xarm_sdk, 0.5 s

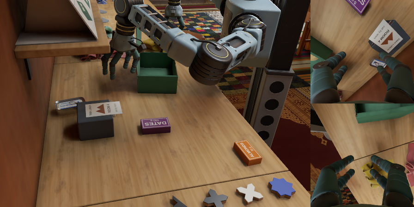R 339 -202 942, 0 0 -100, 100 0 0, 37, tips 19 -26 131, 19 27 131, -19 26 131, -19 -27 131. L 493 318 971, 17 0 -99, 58 81 10, 74, tips 19 46 131, 19 -45 131, -19 -44 131, -19 45 132. Base. Camera 297 1183 1396, 7 -84 -53, -99 -10 3
right.set_servo_cartesian([339.1, -202.1, 941.6, -179.8, -0.1, 90.2])
right.set_gripper_position(281)
right.move_thumb(18.7, -26.2, 130.7)
right.move_index(18.6, 26.9, 130.8)
right.move_middle(-18.6, 26.4, 130.8)
right.move_ring(-18.6, -26.6, 131.0)
left.set_servo_cartesian([493.2, 318.2, 971.2, 174.3, 7.7, 143.4])
left.set_gripper_position(565)
left.move_thumb(18.9, 45.8, 131.2)
left.move_index(18.6, -44.7, 131.4)
left.move_middle(-18.6, -44.4, 131.4)
left.move_ring(-18.6, 45.3, 131.5)
base.move(0.0, 0.0, 0.0)

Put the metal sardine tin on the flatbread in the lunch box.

right.set_servo_cartesian([339.3, -202.1, 941.5, -179.8, -0.1, 90.2])
right.set_gripper_position(282)
right.move_thumb(18.7, -27.2, 131.0)
right.move_index(18.6, 26.8, 130.6)
right.move_middle(-18.6, 26.7, 130.6)
right.move_ring(-18.6, -26.9, 130.6)
left.set_servo_cartesian([530.4, 284.2, 891.7, 175.3, 13.4, 172.7])
left.set_gripper_position(589)
left.move_thumb(18.9, 46.3, 131.1)
left.move_index(18.6, -47.0, 130.8)
left.move_middle(-18.6, -46.8, 130.7)
left.move_ring(-18.6, 47.4, 130.8)
base.move(-0.1, 0.0, 0.0)
